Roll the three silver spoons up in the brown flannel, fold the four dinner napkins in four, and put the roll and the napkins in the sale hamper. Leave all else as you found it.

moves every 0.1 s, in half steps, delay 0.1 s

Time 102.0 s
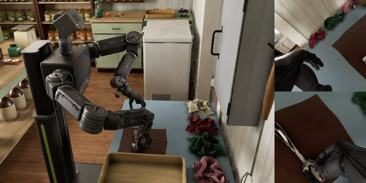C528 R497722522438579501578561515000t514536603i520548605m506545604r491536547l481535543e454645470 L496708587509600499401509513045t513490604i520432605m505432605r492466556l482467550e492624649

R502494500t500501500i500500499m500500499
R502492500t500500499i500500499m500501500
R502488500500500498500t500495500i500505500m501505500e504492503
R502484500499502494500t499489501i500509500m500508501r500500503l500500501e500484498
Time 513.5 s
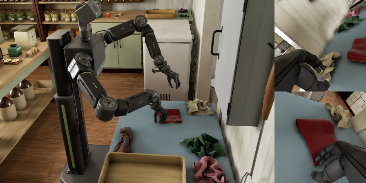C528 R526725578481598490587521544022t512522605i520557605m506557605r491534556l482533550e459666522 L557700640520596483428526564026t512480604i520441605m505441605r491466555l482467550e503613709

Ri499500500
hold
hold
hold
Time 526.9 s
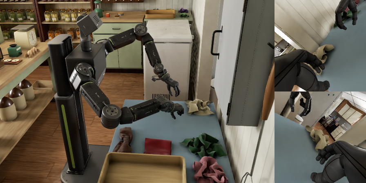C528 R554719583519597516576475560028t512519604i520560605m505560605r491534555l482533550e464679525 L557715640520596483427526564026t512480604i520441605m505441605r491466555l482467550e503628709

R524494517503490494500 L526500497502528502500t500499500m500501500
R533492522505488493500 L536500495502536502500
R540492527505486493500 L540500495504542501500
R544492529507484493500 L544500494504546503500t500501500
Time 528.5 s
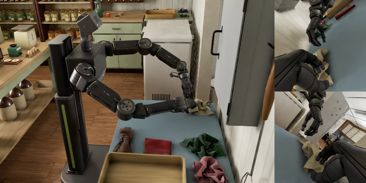C528 R575717597524591533554459574026t512520605i520559605m505559605r491534555l482533550e481683548 L576717636504598483478518596024t512479604i520442605m505442605r491466555l482467550e510650698

R510510515 L505506495
R506512511502496498500 L502510498
R503516508 L500514500
R501520506 L498518500
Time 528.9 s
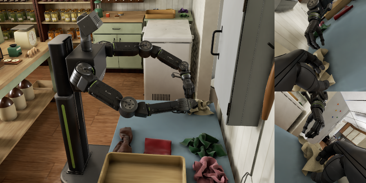C528 R577719599524591535552458574026t512520605i520559605m505559605r491534555l482533550e484683553 L578718635503598482481518597024t512479604i520442605m505442605r491466555l482467550e510653694

L498516500
R498508502
hold
hold
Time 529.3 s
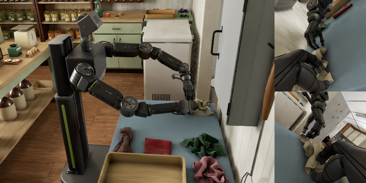C528 R578722600524590535551457575026t513520605i520559605m505559605r491534555l482533550e484684555 L578720635503598482482518597024t512479604i520442605m505442605r491466555l482467550e510656693

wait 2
R492498501 L496502501
R488496502 L494506501502502500500
R484496500500500502500 L494510501
R484496500 L494512501
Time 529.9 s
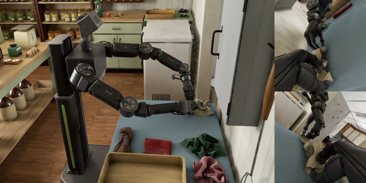C528 R577722600524590535551457575026t513520605i520559605m505559605r491534555l482533550e484684555 L578721635503598483482518597024t512479604i520442605m505442605r491466555l482467550e510656692

R486500500 L494514501
R490502501 L496514499
R494506501 L496514499
R496508503 L496512499
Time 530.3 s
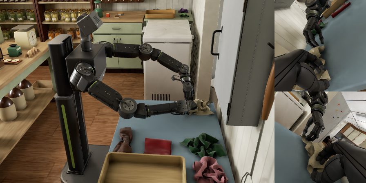C528 R576722600524591535551458575026t512520605i520559605m505559605r491534555l482533550e483685553 L578723636503599483482517597024t512479604i520442605m505442605r491466555l482467550e510658692

R498510502 L496510501
R498510502t500502500i500498500m500498500 L496508503t500498500i500502500m500502500
R501508504t500504500 L496506503t500496500
R501504508t500502500 Lt500499500i500502500
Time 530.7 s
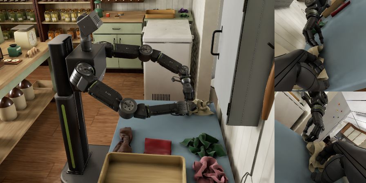C528 R576724600523591535551458575025t513520605i520558605m505559605r491534555l482533550e483685553 L578725635503599483482517597024t512479604i520443605m505442605r491466555l482467550e510659691

R504502512t500502500 Lt500499500
R506500513t500506498i500497499m500497499r500500499l500500499 L496498503t501495499i500504499m500503499r500500499l500500499
R506500515t500503500i500496500m500496500r501500500l500499500 L496498503t500499500i500501500m500501500r500501500l501500500
R504500514t500503500i500499500m500498500l501500500 Lt500497499i500502499m500502499
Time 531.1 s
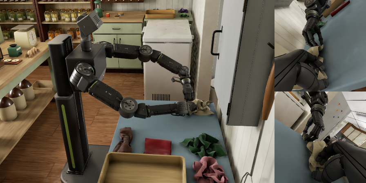C528 R576724601523591535551458575020t513524604i520556605m505557605r491534555l482533550e484685555 L578726635503599483482517597019t513476604i520445605m505444605r491466555l482467550e510660690

R503500510t500498501r500500501l500500501 L496498503t500501501i500501501m500501501r500500501l500500501
R501500508t500499500i500501500 Lt499500500i500500501m500500501
Rt500504499i500498500m500498499r499500499l500500499 Lt500496499i500502500m500502500r500500499l500500499
Rt500502500i500499500m500498500r500501500l501500500 Lt500499500m500501500r501500500l501500500
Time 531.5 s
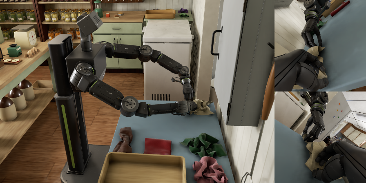C528 R577725603523591535551458575016t513525604i520555605m505554605r492533556l482533550e485685558 L578726636503599483482517597016t513475604i520447606m505446605r491466556l482467550e510660691

Rt500501500i500501500m500499500 Lt501496499i500504499m500503499r500500499l501500499
Rt500504499i500498500m500498500r500500499l500500499 Lt500501501i500501500m500501500r500500501l500500501
Rt500499500i500501500m500501500r500499500l499500500 Lt500499500
Rt500503499i500498499m500499499r500500499 Lt500495499i499502499m500503499r500500499l500500499
Rt500498501i500499500m500500501r500500501l500500501 Lt501491497i499505498m500505498r500500497l501500498
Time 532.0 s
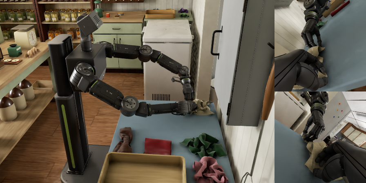C528 R578725603523591535551458575011t513529604i520553605m505552605r492534555l482533549e485685558 L578726636503599483482517597011t513472604i520450605m505448605r492466556l482467550e510660691

Rt500501500i500499500m500499500l501500500 Lt501493498i500504499m500504499
R496498501t501505499i500498500m500498500r500500499l501500499 Lt500498499i500502500m500501500r500500498l501500498
Rt501510497i499495499m500495498r500500497l501500498 Lt500501501i500500501r500500498l500500498
Rt500497501i500499501m500500501r500500501l500500501 Lt500502501m500499501r500500498l500500498
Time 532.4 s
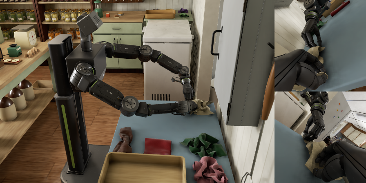C528 R578725603523591535551458575009t513530604i520553605m505552605r492534555l482533550e485685558 L578726636503599483482517597002t513466602i520453604m505452604r492466553l483467548e510660691

R496498501r500500501l500500501 Lt500502501i500499500r500499498l500499499
L494498501r500499499
Rm500501500 Lt500502500r500499501
Ll500500501
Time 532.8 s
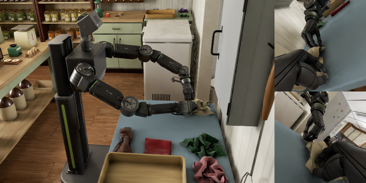C528 R578725603523591535551458575010t513528604i520552606m505551606r492534555l482533550e485685558 L578726636503599483482517597004t513468603i519452604m505451605r492466551l482466546e510660691

L496498501t500502501i500500501r500500502l500501502
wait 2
Lr500500501l500500501
Lt500497499i500502499m500501500
Lt500492498i500504499m500504499r500500499l500500499
Lt501489496i499505498m500505498r500500498l501500498
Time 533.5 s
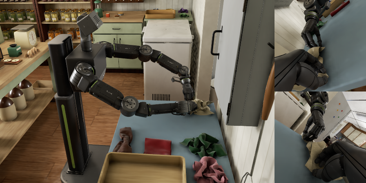C528 R577725603523591535551458575012t513527605i520552606m505551605r492534555l482533550e485685558 L577726636503599483482517597006t513470604i519452605m505451605r492466554l482467549e510660691

Lt501491497
Lr500500498l501499498
Lr500500498
Lr500500498l500500498
Li500504499r500500498l500500498
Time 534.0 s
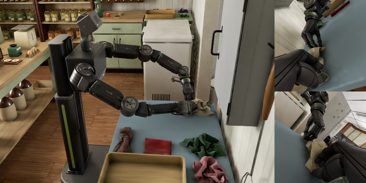C528 R577725603523591535551458575012t513527605i520552606m505551605r492534555l482533550e485685558 L577726636503599483482517597000t513465603i519454604m506453604r492466550l482467545e510660691

Lr500500498
hold
Rt500499500i500501500m500501500 Lm499504499r500499498l500499499
R496492499 L496498501
R494486497 L496496501500500498500
R493480493t500498500i500502500m500502500 L496492503r499499499l500499499
R491474489t500499500i500501500m500501500 L496488503498498498500
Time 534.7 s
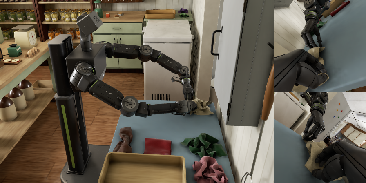C528 R577724603523591535551458575013t513526605i520552606m505552605r492534555l482533550e485685557 L577725636503599483482517597000t513465603i520455605m505454604r492465547l482466543e510659691

R488470485500502498500t500497500i500503500m500503500e494490471 L496484503t500494498
R486470482t500499500i500501500m500501500 L494482503496498499500
R483472480t500497500i500502500m500503500 L493476505496500499500
R481474476t500499500m500501500 L489472506494500499500
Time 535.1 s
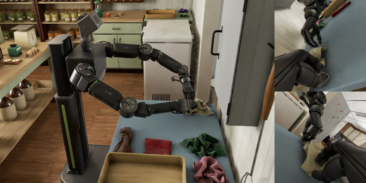C528 R576721601524591535552458575018t512524605i520555606m505555605r492534555l482533550e483684553 L577724636504598482482518597000t514464603i520455605m505455604r491464547l482465542e510658693

R478476471t500498500i500502500m500502500 L485462508492498497500m500503499
R476478467i500501500 L477454513488498498500e496464547
R471478461t500498500i500502500 L472446516486498498500i499504499e490460560
R469480460500502500500t500499500i500501500 L466440519484498498500t500494498
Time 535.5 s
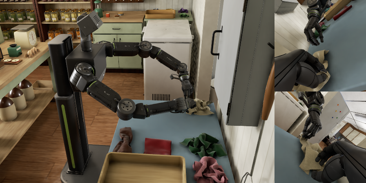C528 R574717597525591535552458574021t512523605i520556606m505557605r492534555l482533550e480683547 L576719637505598478481522596000t513464603i520455605m505455604r491464547l482465542e510654699

R467480460t500498500i500501500m500501500 L462434519484496498500
R467482462t500499500 L460432519481496496500
R465482466t500499500i500501500m500502500 L458434520483498496500
R466484472m500501500 L458438518484498498500
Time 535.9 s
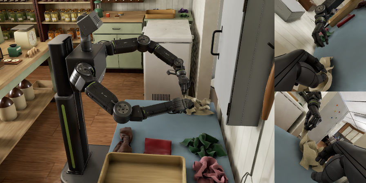C528 R569714591525591534552458574024t512521605i520557606m505557605r492534555l482533550e476683540 L571710639507595471480530593000t513464603i520455605m505455604r491464547l482465542e507647710

R467488478 L458442518486498498500i499504498
R467488482 L458444516488498498500
R466490488 L454444516488498498500
R462490489 L452444516488498498500
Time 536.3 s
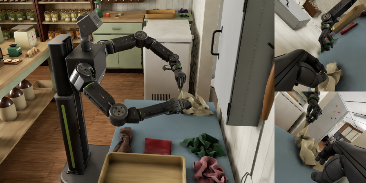C528 R564712587525591534552458574025t512521605i520558606m505558605r492534555l482533550e472683535 L565701642509593463479538590000t513464603i519455605m505455604r491464547l482465542e502643720

R461492493 L448444517488498498500
R461492493 L446444519490498497500
R461492495 L446446517490498497500
R461492497 L446450517490498499500
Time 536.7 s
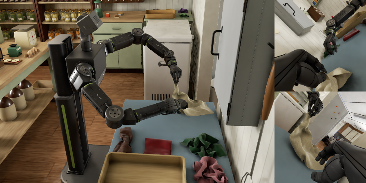C528 R559711586525591534552458574025t512521605i520558606m505558605r492534555l482533550e467683530 L558692644512590458479544587000t513464603i519455605m505455604r491464547l482465542e496639729

R463494497e477490475 L449454515492498499500
R466494498e479490479 L453458514492500499500
R472496500 L461466511494500499500
R478496499 L467474510
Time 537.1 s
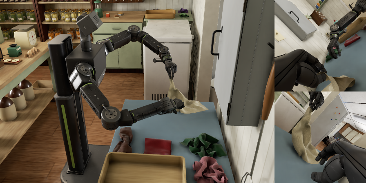C528 R554710585525591534552458574025t512521605i520558606m505558605r492534555l482533550e463682526 L550685647513588454478548585000t513464603i519455605m505455604r491464547l482465542e490636736

R484498500 L479482507496500501500
L486490504
hold
hold
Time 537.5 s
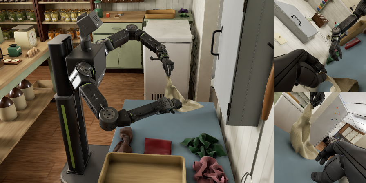C528 R551710585525591534552458574025t512521605i520558606m505558605r492534555l482533550e461682524 L547682648513587452478550584000t513464603i519455605m505455604r491464547l482465542e487635739

hold
hold
hold
hold
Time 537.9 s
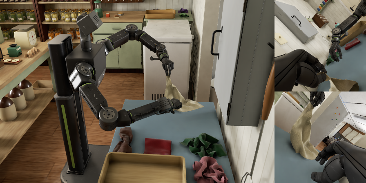C528 R551710585525591534552458574025t512521605i520558606m505558605r492534555l482533550e461682524 L546682648513586451478550584000t513464603i519455605m505455604r491464547l482465542e487636739

hold
R498498498 L498494500
R491496491498500502500 L494478501
R484494482496500503500 L492456501
